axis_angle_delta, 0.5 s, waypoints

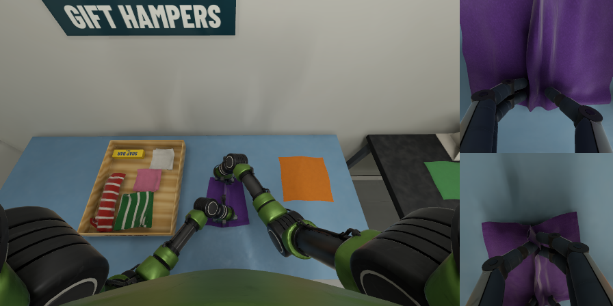R 468 21 41, 0 -10 -100, -4 -99 10, 0, tips 0 -6 142, 12 8 145, -12 7 145. L 282 25 17, 0 2 -100, -3 -100 -2, 27, tips 0 22 144, 12 -22 146, -12 -22 146. Base. Head 0 60. Camera 98 1 989, 50 0 -87, 0 -100 0

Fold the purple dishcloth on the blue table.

right position: 0.0 0.0 -0.1; thumb: 0.0 0.5 -0.2; index: 0.0 -0.4 -0.2; middle: 0.0 -0.5 -0.2
left position: -0.1 0.1 -0.2; rotation: 0.52 0.09 -0.85 0.6; gripper: 0.3; thumb: 0.0 -1.2 -0.2; index: 0.0 1.1 -0.2; middle: 0.0 1.1 -0.2
base: 0.0 0.0 0.0
head: -0.1 0.0
